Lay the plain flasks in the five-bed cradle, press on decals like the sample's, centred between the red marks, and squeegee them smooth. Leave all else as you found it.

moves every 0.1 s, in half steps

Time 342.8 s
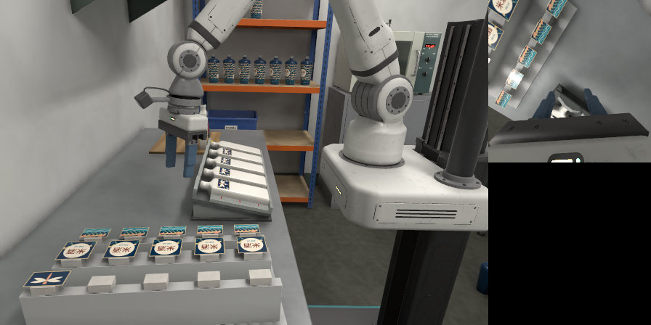C520 R463566411489599496428495569057e535444436

R458502383501466497500
R458500383501466497500
R459500385501468497500
R459500385503468497500
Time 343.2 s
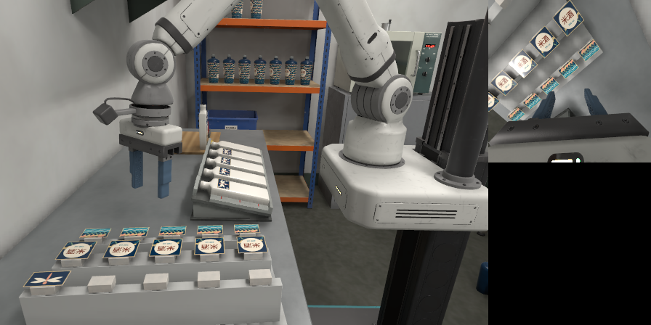C520 R454566386493600496413496549057e527452423

R456502384503468497500
R456502384501466497500
R459502385501466497500
R460500389503464497500
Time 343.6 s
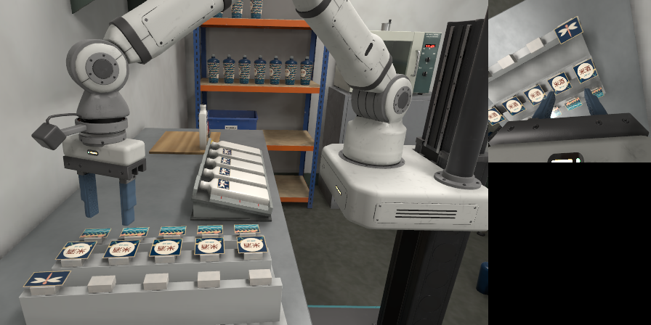C520 R445566361496600497403497525057e519466409

R461500391503462497500
R461500397501460497500
R464500409501460497500
R473500429502468499500
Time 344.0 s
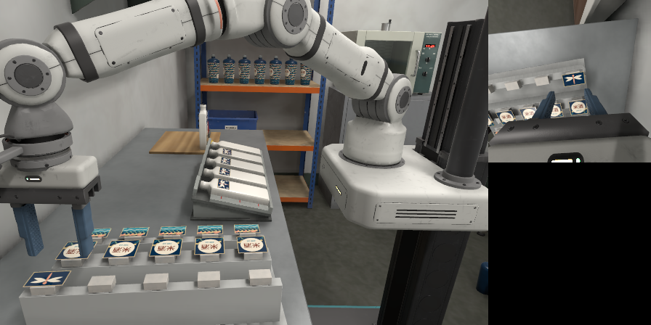C520 R437566340500600500400500496057e511489396

R482500451502480499500
R490496476500490500500
R496498493
hold
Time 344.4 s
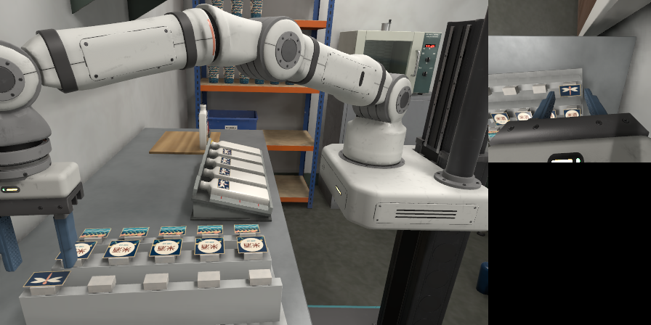C520 R435566336500600500401500489057e509502392

hold
R498506501500500500495
R499512503500502500500
R499520504
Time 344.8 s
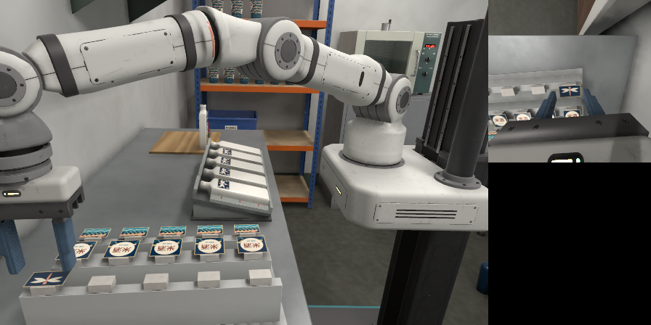C520 R435567336500600500401500490052e509502392

R499522504
R501522502500502500500
R500520500
R500514500
